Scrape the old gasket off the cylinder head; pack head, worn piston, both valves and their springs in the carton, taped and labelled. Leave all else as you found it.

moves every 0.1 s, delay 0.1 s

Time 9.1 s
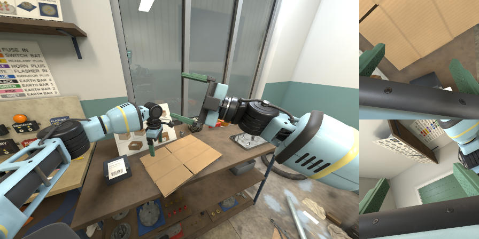C526 R499525342410484541468588465110e595550260 L472606379500600500481500402110e416553324 E526526

R526511542468516519500
R527512537469515521500
R527513532470514522500
R528516529470514522500
R528518527471515523500
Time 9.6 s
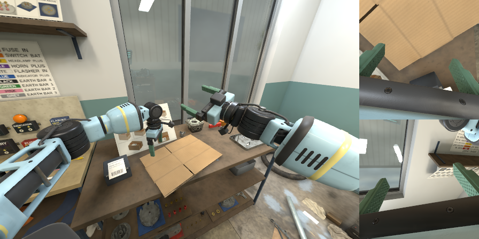C526 R513532363433487573429537440110e595548260 L472606379500600500481500402110e416553324 E526526

R529523524472515523500
R529527521471515524500
R529528517472516524500
R528531513473517523500e499505501
R527535509473518523500e499509501
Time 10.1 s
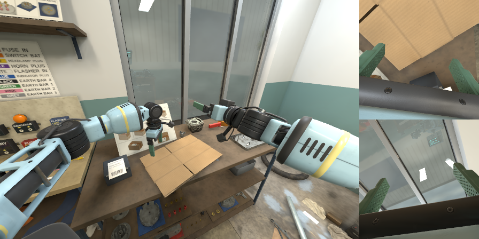C526 R529545374459508591412471463110e595546260 L472605379500600500481500402110e416553324 E526526

R527537505473518523500e499508501
R526539501474519523500e499509501
R525540497474520523500e498509502
R522541492474521522500e498509501
R521540488474522521500e498509500
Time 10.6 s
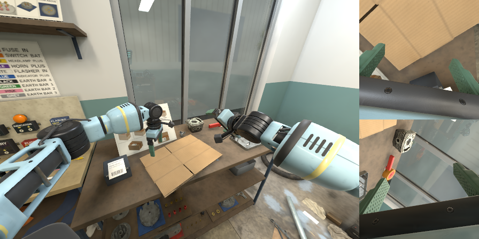C526 R544566375482542589431430519110e594551260 L472606379500600500481500402110e416553324 E526526

R520540483475524520500e498507501
R518541478475525519500e498507501
R515538473475525518500e498505502
R513536470474525517500
R511535465473526515500
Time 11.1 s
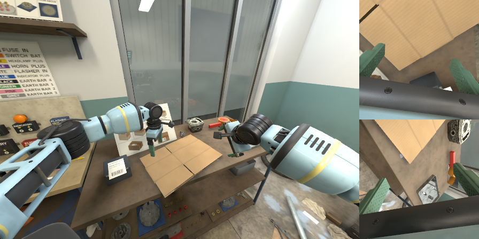C526 R553588363498576565480436574110e594555261 L472606379500600500481500402110e416553324 E526526

R509531461473527514500
R507527458473528512500
R505524455473528509500e498504501
R503519452472528507500e499499500
R502514453473526505500e499498500
